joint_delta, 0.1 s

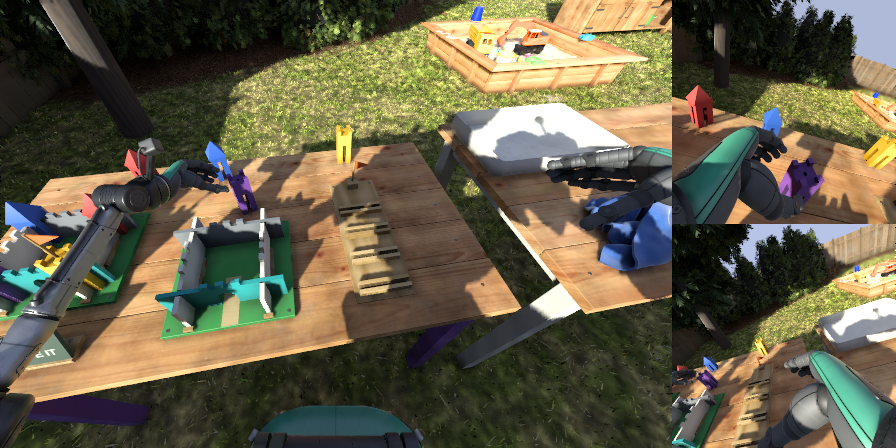R joints -36 57 56 123 110 -55 28, 416 -337 300, 14 81 -57, 98 -18 -1, 96, tips 15 -12 123, 21 106 124, 4 106 125, -13 107 122, -28 104 102. L joints 24 38 -9 90 47 -39 56, 646 295 128, 44 -66 -61, -84 -55 -1, 62, tips 15 -8 124, 21 -85 125, 4 -85 125, -13 -86 122, -28 -88 109. Torso joints 224. Base. Head 0 41. Camera 147 0 550, 64 0 -77, 0 -100 0

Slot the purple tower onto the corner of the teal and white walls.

Rt500500500 L520467479468472515499499t500500500i500500500m500500500r500500500l501501500 B500500500
